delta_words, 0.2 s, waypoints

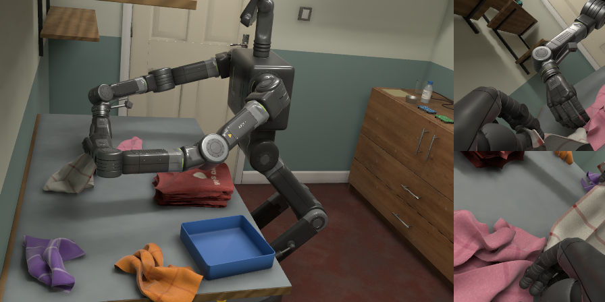R -347 768 1592, -1 100 -1, 29 -1 -96, 15, tips 15 32 125, 21 61 125, 4 61 125, -12 62 121, -28 64 109. L -311 661 1367, -27 74 61, 30 67 -68, 0, tips 10 -57 120, 25 -53 124, 5 -70 126, -12 -55 121, -28 -57 109. Base. Camera 784, 5 40 92, 99 -13 0

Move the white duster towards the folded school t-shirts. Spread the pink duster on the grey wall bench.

R down 14 tipaway 0 close 1t500500500i500500500m500500500r500500500l501501501 L left 1 tipaway 0 open 1t510473482i494516492m500516494r500500501l500500500 B500500500
